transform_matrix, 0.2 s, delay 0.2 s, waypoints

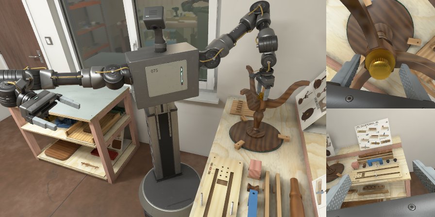R 446 -442 550, 50 80 -34, 84 -55 -3, 110. L 224 520 294, 0 0 -100, -98 22 0, 70. Base. Camera 1100 -264 907, -83 19 -53, 28 96 -9
right matrix: 0.210 0.838 0.505 0.446 0.265 -0.545 0.795 -0.442 0.941 -0.033 -0.336 0.550; gripper: 0.110
left matrix: -0.219 -0.976 -0.004 0.224 -0.976 0.219 -0.001 0.520 0.002 0.003 -1.000 0.294; gripper: 0.070
base: 0.000 0.000 0.000

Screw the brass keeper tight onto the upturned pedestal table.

right matrix: 0.209 0.838 0.505 0.445 0.265 -0.545 0.795 -0.442 0.941 -0.033 -0.336 0.550
left matrix: -0.080 -0.997 -0.004 0.223 -0.997 0.080 0.000 0.520 0.000 0.004 -1.000 0.364
